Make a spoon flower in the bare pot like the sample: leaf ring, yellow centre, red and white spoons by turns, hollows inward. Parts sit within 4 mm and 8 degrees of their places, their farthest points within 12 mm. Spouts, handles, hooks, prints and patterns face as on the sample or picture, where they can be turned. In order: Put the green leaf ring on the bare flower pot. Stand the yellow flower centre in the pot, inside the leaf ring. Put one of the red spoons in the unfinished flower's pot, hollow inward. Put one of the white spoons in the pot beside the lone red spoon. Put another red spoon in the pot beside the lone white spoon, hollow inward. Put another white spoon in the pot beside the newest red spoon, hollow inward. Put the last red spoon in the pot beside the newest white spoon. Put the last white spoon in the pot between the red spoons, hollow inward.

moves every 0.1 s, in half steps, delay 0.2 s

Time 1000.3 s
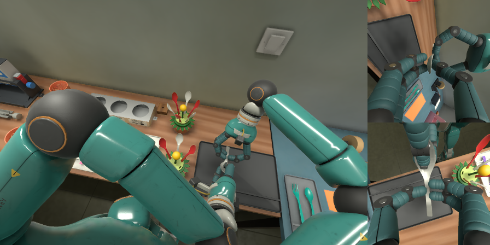C557 R541632297475587456410496543002t500488630i512508631m488507631e590586257 L535627285530561574532421552002t500510645i512489646m488492647e463553277

Rt500501499i500499499m500499499 Lt500491496i500506497m500508496
Rt500499500i500501500m500501500 Lt500483490i500512493m500515492
Rt500498500i500502500m500502500 Lt500477485i500517490m500520489
Rt500496500i500504500m500504500
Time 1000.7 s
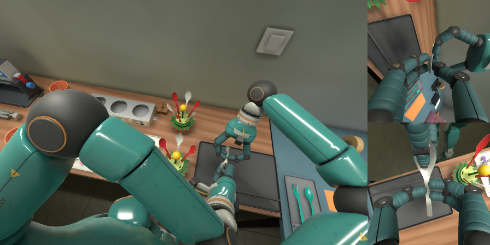C557 R541632297475586456410496543003t500488630i512508631m488508631e590586257 L535627285530561574532421552000t500507645i512494647m488495647e463553277

Rt500493500i500509500m500509500 Lt500478486i500518490m500520489
Rt500495500 Lt500478486i500519490
Lt500477486m500521489
Lt500477485i500520489
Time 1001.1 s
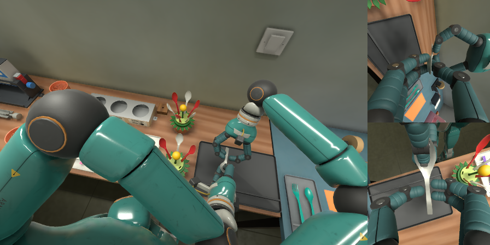C557 R541632297476587456410496543013t500483630i512513630m488513630e590586257 L535627285530560574532421552000t500505644i512494646m488496646e463553277

Lt500476485m500522488
Lt500476484i500521489
Rt500501500
Lt500474483i500522488m500523487
hold
Lt500473482m500524486
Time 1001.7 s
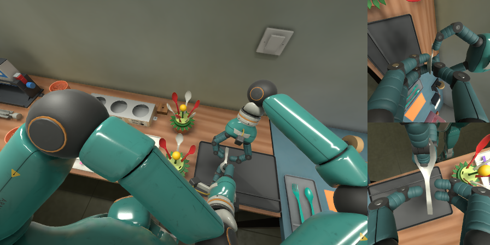C557 R541632297475587456410496543018t500482630i512517631m488517631e590586257 L535627285530561574532421552000t500505644i512494645m488496646e463553277

R502496502t500496500i500504500m500504500 Li500523487
R505484509t500493500i500506500m500506500e494488503 Lt500472481
R509470515i500506500m500506500 L498500500500498500500
R512462519 L496502498496492498500i500524486m500525485
R514462519 L495504493492486497500
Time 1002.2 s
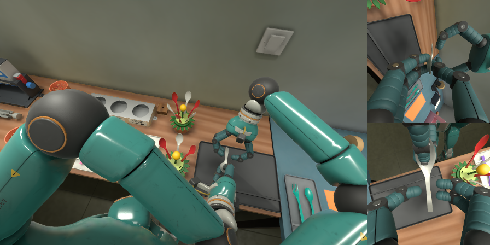C557 R541630298475587456410496543023t500479630i512520631m488520631e589585257 L535627285530560574532421552000t500505644i512494645m488496646e463553277

R515472513 L493502491488478497500
R514486505 L491502489486472495500
R512494501 L489504489484470494500
R510498499 L487504491484468494500
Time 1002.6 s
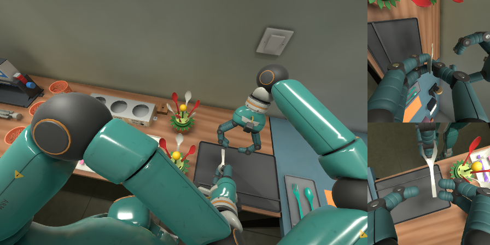C557 R545622301475586456410496543031t500475630i512523631m488523631e587582259 L534627284522565573523424561000t500505644i512494645m488496646e465554276

R508500497 L486502495485468492500
R510502497 L486502497485468492500
R510500499 L486502499482468494500
R510500499 L484504500482468494500
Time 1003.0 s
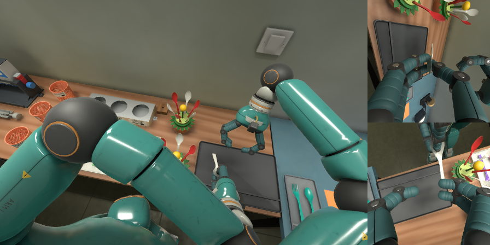C557 R547622301475586456410496543031t500475630i512523631m488523631e588582258 L531628282508572569503431572000t500505644i512494645m488496646e466556276

R510500497 L484504502484470494500
R510500497 L482502502484470494500
R510500497 L482502504484468494500
R510500497 L479504508484468494500
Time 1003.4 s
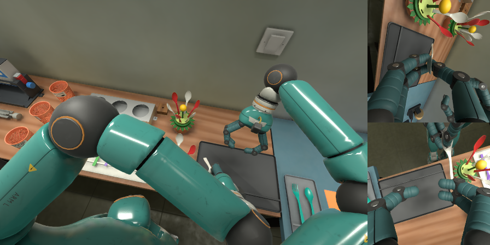C557 R549622301475587456410496543031t500475630i512523631m488523631e588582257 L527629282496580559483441579000t500505644i512494645m488496646e466558279

R510500497 L477506508482468494500
R510500499 L477506508482468494500
R508500499 L477506510484468494500
R508500497 L475506512484470494500
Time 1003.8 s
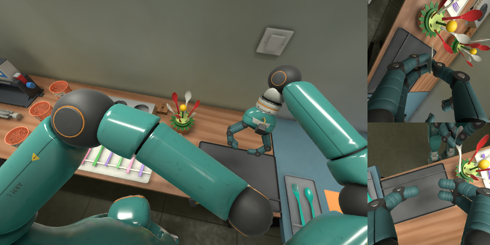C557 R551622300475586456410496543031t500475630i512523631m488523631e589583256 L522630283486587547461452578000t500505644i512494645m488496646e464560284

R510500497 L472506515484470494500
R510500497 L472510515484468494500
R510500497e501492494 L476518520484470494500
R510500497e499484494 L482524524486474495500
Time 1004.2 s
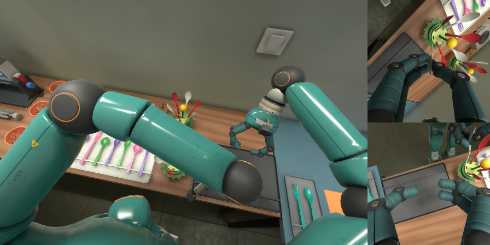C557 R553622299475586456410496543031t500475630i512523631m488523631e590583255 L517631285481592534443462573000t500505644i512494645m488496646e459561290

R508500499e498486496 L488524521490482497500
R506502501e500494498 L493520513
Re500496498 L497510506500498498500
hold
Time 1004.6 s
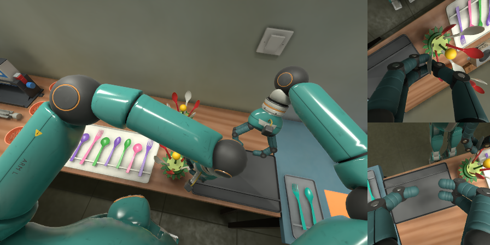C557 R555622299475586456410496543031t500475630i512523631m488523631e590581254 L512636289479596521429471564000t500505644i512494645m488496646e454565297

L500500500500500500500
hold
hold
L500502502500502502500
L500504502500504502500
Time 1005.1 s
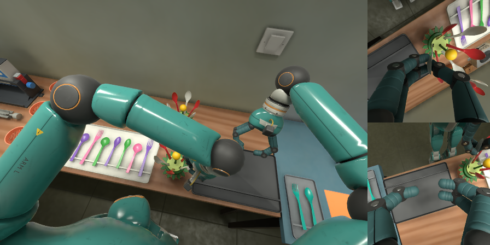C557 R556622299475587456410496543031t500475630i512523631m488523631e590580254 L512637289479596520428471563000t500505644i512494645m488496646e454565298

L500508502500506502500
L500510504500508504500
L500512504500508504500
L498512504
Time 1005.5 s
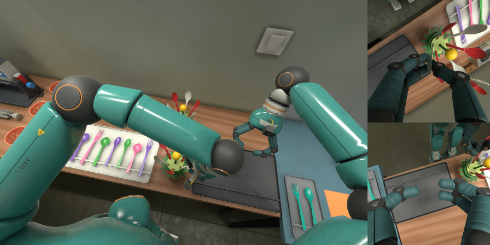C557 R556622299475586456410496543031t500475630i512523631m488523631e590580254 L512638290479596521430470565000t500505644i512494645m488496646e454566298

L496514504500502500500
L495518506
L493520505
L491520507
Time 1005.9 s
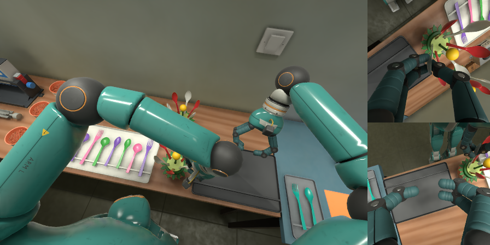C557 R556622299475586456410496543031t500475630i512523631m488523631e590580254 L511641291478595521433469568000t500505644i512494645m488496646e454567298

L493518507
L496514504
L498506502
hold
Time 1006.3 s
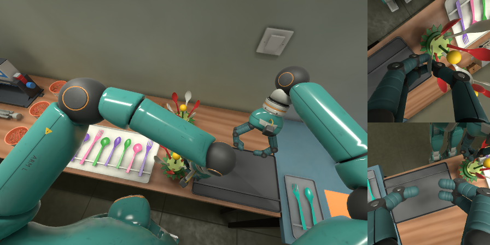C557 R556622299475586456410496543031t500475630i512523631m488523631e590580254 L510646292478595521433469568000t500505644i512494645m488496646e454569300

hold
Lt500479487i500519490m500519489
Lt500492496i500507497m500507497
Lt500501500i500499500m500499500
Lt500502500i500498500m500498500
Lt500503500i500497500m500497500
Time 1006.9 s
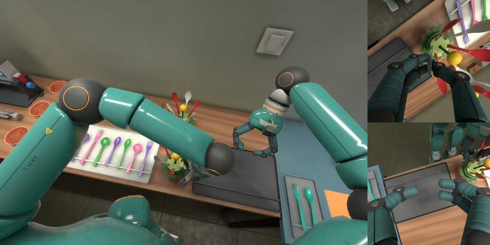C557 R556622299475586456410496543031t500475630i512523631m488523631e590580254 L510646292478595521433469568000t500505644i512494646m488496646e454570300

Lt500504500i500496500m500496500
Lt500514501i500486500m500485500
L500500500t500520501i500482501m500480500
Lt500516501i500486501m500484500
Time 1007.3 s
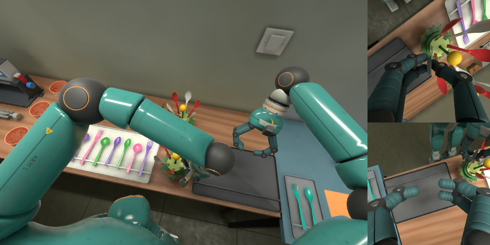C557 R556622299475586456410496543031t500475630i512523631m488523631e590580254 L510646292478595521433469568000t500508644i512491646m488493646e453570300

hold
hold
hold
hold
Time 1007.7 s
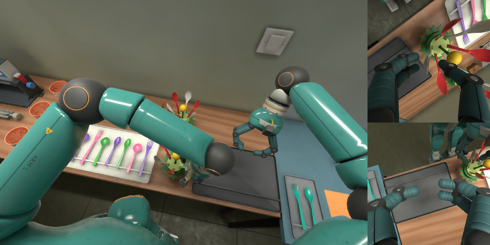C557 R556622299475587456410496543031t500475630i512523631m488523631e590580254 L510646292478595521433469568034t500526645i512475647m488475646e453570300

hold
L500498500
L502494498
L502488496
L507468493
L511444489
L513432489
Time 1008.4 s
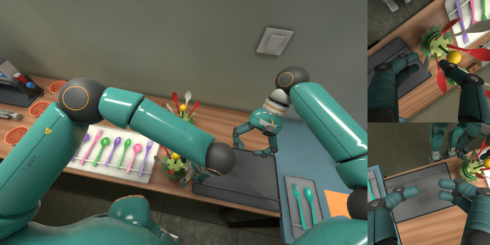C557 R556622299475586456410496543031t500475630i512523631m488523631e590580254 L510645292478595521433469568036t500527645i512475647m488474646e454569300

L511428491
L507430495
L502432496
L500446498
